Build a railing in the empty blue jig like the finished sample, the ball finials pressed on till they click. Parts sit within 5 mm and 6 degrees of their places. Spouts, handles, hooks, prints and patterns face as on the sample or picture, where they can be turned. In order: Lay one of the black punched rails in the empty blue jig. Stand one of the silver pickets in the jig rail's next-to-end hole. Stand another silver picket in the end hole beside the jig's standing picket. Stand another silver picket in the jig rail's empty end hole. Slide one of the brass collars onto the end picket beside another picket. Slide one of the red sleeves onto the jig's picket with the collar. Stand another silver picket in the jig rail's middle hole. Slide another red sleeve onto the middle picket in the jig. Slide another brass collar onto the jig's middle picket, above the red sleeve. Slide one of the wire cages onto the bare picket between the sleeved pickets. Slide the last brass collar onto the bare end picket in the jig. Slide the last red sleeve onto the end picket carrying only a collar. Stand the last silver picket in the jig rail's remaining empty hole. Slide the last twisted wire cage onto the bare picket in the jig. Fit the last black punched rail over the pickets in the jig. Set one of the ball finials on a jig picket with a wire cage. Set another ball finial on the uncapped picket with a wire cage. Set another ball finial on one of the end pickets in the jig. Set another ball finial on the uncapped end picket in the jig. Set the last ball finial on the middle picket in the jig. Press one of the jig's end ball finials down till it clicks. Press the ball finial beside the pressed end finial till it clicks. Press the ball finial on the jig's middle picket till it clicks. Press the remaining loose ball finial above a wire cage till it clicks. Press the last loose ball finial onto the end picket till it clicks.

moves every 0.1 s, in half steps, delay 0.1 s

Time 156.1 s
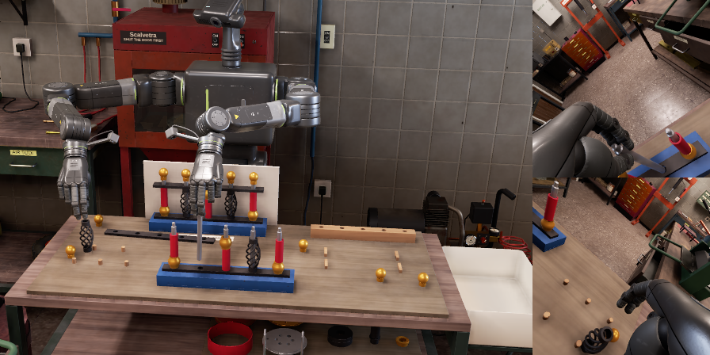C520 R384683671506600495510495401069t514505625i524588625m507588625r490541566l479539560e345633769 L464667633499600492507508599002t516462625i524446625m506444626r490457556l478459551e529623711

hold
R501498502
hold
hold
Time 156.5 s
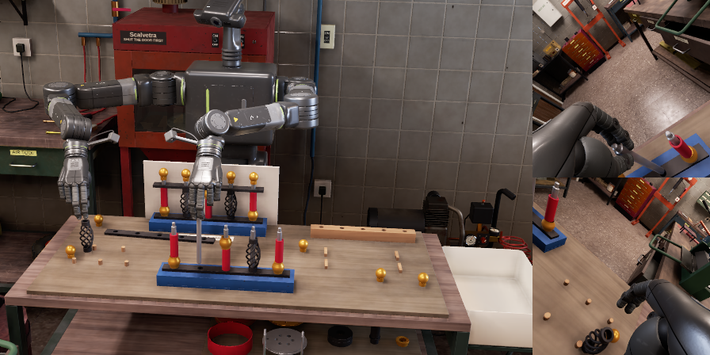C520 R384683671506600495510495401069t514505625i524588625m507588625r490541566l479539560e345633769 L464667632499600491507509599002t516462625i524446625m506444626r490457556l478459551e529623711

R504498502
R507498503 L507496503
L508496502
R506496501
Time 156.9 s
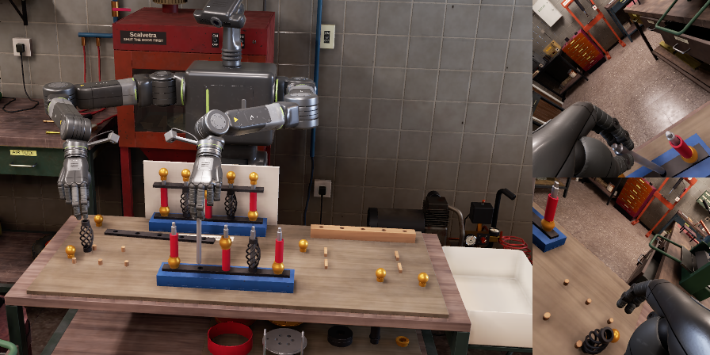C520 R384684671506600495510495401069t514505625i524588625m507588625r490541566l479539560e346633769 L464667632499600491507509599002t516462625i524446625m506444626r490457556l478459551e530623711

hold
hold
hold
L502498503
